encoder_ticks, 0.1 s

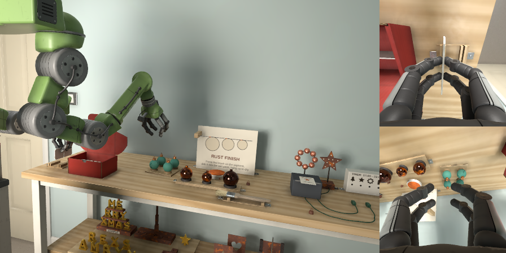R joints 18 -23 80 76 138 130 37, 531 -328 247, 49 -8 -87, 17 99 0, 31, tips 18 -24 146, 18 24 147, -18 24 147, -18 -23 147. L joints 1 3 56 52 124 143 33, 551 208 97, 0 0 -100, -1 100 0, 0, tips 18 7 145, 18 -6 146, -18 -7 146, -18 6 146. Torso joints 734. Base. Camera -642 -819 477, 95 28 -16, 29 -96 5
2258,1788,2954,2915,3615,3523,2467,31,18,-24,146,18,24,147,-18,24,147,-18,-23,147,2062,2077,2686,2638,3459,3671,2427,0,18,7,145,18,-6,146,-18,-7,146,-18,6,146,734,0,0,2048

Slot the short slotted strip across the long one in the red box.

2259,1787,2955,2916,3615,3523,2466,32,18,-24,146,18,24,147,-18,24,147,-18,-24,147,2043,2027,2810,2608,3374,3777,2361,0,18,-5,139,18,11,136,-18,13,136,-18,-14,136,734,0,0,2048
